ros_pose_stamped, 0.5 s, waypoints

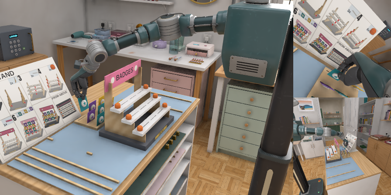R 687 77 127, -14 0 -99, 99 0 -14, 0, tips 15 40 123, 24 52 125, 6 52 125, -10 42 57, -22 41 52. Base. Camera -57 938 624, 41 -82 -40, -89 -46 4
pose: {position: {x: 0.6867, y: 0.0765, z: 0.1273}, orientation: {x: -0.706, y: -0.705, z: 0.050, w: 0.048}}
gripper: {position: 0.0000}
thumb: {thumb_x: 0.0151, thumb_y: 0.0402, thumb_z: 0.1233}
index: {index_x: 0.0238, index_y: 0.0523, index_z: 0.1253}
middle: {middle_x: 0.0058, middle_y: 0.0524, middle_z: 0.1253}
ring: {ring_x: -0.0103, ring_y: 0.0416, ring_z: 0.0570}
little: {little_x: -0.0218, little_y: 0.0414, little_z: 0.0517}
base: {forward: 0.0000, left: 0.0000, turn_left: 0.000}

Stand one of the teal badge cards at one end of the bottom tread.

pose: {position: {x: 0.6333, y: 0.0779, z: 0.2372}, orientation: {x: -0.704, y: -0.709, z: 0.030, w: 0.026}}
thumb: {thumb_x: 0.0161, thumb_y: 0.0512, thumb_z: 0.1193}
index: {index_x: 0.0224, index_y: 0.0459, index_z: 0.1226}
middle: {middle_x: 0.0052, middle_y: 0.0454, middle_z: 0.1215}
ring: {ring_x: -0.0105, ring_y: 0.0418, ring_z: 0.0568}
little: {little_x: -0.0217, little_y: 0.0423, little_z: 0.0508}
base: {forward: 0.0001, left: 0.0000, turn_left: 0.000}
